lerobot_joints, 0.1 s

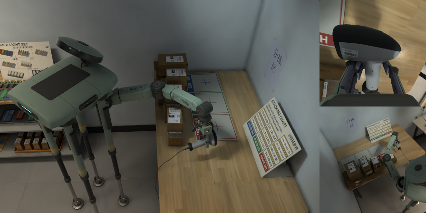R joints 46 100 83 56 84 92 113, 388 -668 152, -5 -16 -99, -59 -79 16, 50. Torso joints 585. Base. Camera -603 -1093 1438, 57 44 -69, 61 -80 -1
{"j1.pos": 45.9, "j2.pos": 100.3, "j3.pos": 83.4, "j4.pos": 56.4, "j5.pos": 84.4, "j6.pos": 91.6, "j7.pos": 113.0, "grip.pos": 42, "t1.pos": 585.1, "forward.pos": 0.0, "left.pos": 0.0, "turn_left.pos": 0.0}

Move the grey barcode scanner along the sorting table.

{"j1.pos": 50.3, "j2.pos": 98.0, "j3.pos": 86.2, "j4.pos": 50.5, "j5.pos": 85.4, "j6.pos": 93.1, "j7.pos": 123.6, "grip.pos": 37, "t1.pos": 585.2, "forward.pos": 0.0, "left.pos": -0.1, "turn_left.pos": 0.0}
